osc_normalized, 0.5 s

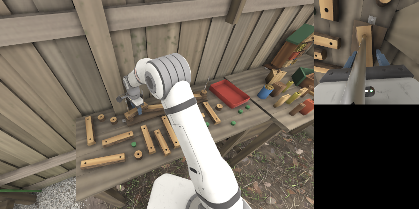R 480 442 69, 0 0 -100, 56 83 0, 58. Base. Head 16 48. Camera 0 172 713, 64 18 -74, 27 -96 0

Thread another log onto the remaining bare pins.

[-0.048, -0.042, 0.399, 0.000, 0.000, -0.027, -0.05, 0.000, 0.000, 0.000, 0.000, 0.000]
